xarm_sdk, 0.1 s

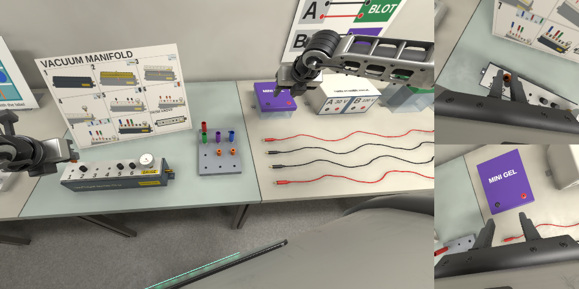R 498 -387 165, 43 -16 -89, -35 -94 0, 50. L 474 281 131, 50 -1 -87, 0 -100 1, 15. Base. Head -18 54. Camera 109 -22 538, 56 -18 -81, -31 -95 0
right.set_servo_cartesian([498.1, -387.4, 164.7, -179.9, -27.3, -20.3])
right.set_gripper_position(384)
left.set_servo_cartesian([473.8, 281.4, 130.7, 179.6, -30.0, 0.2])
left.set_gripper_position(115)
base.move(0.0, 0.0, 0.0)
head.move(-18.0, 54.0)

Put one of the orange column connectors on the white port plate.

right.set_servo_cartesian([498.1, -387.3, 164.7, -179.9, -27.3, -20.3])
left.set_servo_cartesian([468.0, 302.6, 115.7, 180.3, -29.7, 1.1])
left.set_gripper_position(3)
base.move(0.1, 0.0, 0.0)
